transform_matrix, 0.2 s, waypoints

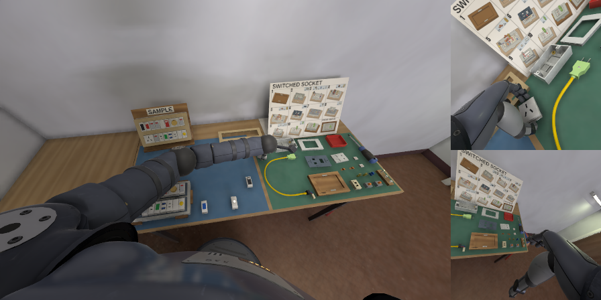R 360 -471 351, 0 0 -100, 97 -25 0, 96, tips 15 -12 123, 21 106 124, 4 106 125, -13 107 122, -28 104 102. L 605 -68 30, 0 0 -100, -100 -2 0, 53, tips 15 -13 124, 24 -81 126, 7 -80 125, -10 -40 66, -21 -39 60. Base. Camera 122 16 656, 59 14 -80, 23 -97 0
right matrix: 0.246 0.969 0.002 0.360 0.969 -0.246 0.000 -0.471 0.000 0.002 -1.000 0.351; gripper: 0.096; thumb: 0.015 -0.012 0.123; index: 0.021 0.106 0.124; middle: 0.004 0.106 0.125; ring: -0.013 0.107 0.122; little: -0.028 0.104 0.102
left matrix: 0.021 -1.000 0.003 0.605 -1.000 -0.021 0.000 -0.068 0.000 -0.003 -1.000 0.030; gripper: 0.053; thumb: 0.015 -0.013 0.124; index: 0.024 -0.081 0.126; middle: 0.007 -0.080 0.125; ring: -0.010 -0.040 0.066; little: -0.021 -0.039 0.060
base: 0.000 0.000 0.000

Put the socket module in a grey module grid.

right matrix: 0.246 0.969 0.001 0.360 0.969 -0.246 -0.001 -0.471 0.000 0.002 -1.000 0.351
left gripper: 0.045; thumb: 0.015 -0.018 0.124; index: 0.024 -0.077 0.126; middle: 0.007 -0.075 0.125
